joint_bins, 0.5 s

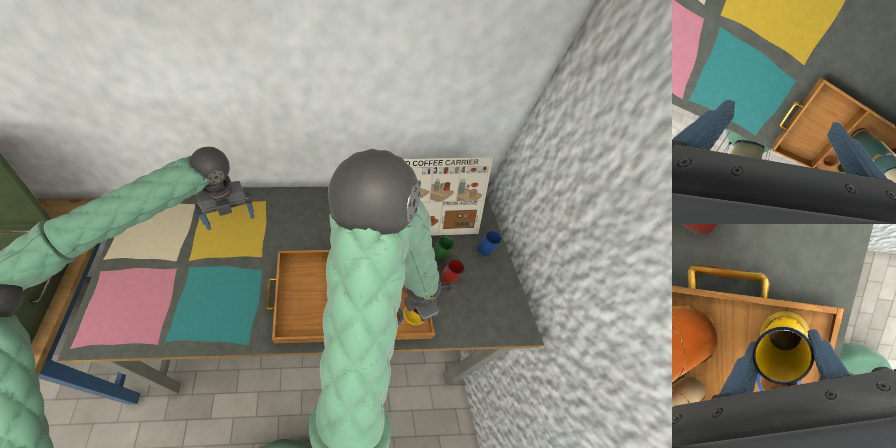R joints 150 10 132 138 -125 -10 -12, 386 -615 908, 1 -20 -98, -100 -4 0, 55. L joints 105 13 -86 90 104 -98 78, 737 -146 1126, 0 0 -100, 0 -100 0, 110. Torso joints 574. Base. Camera 120 -213 1902, 53 -22 -82, -34 -94 3

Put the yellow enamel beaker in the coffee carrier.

128 135 132 128 130 136 125 105 128 128 128 128 128 128 128 255 128 128 128 128
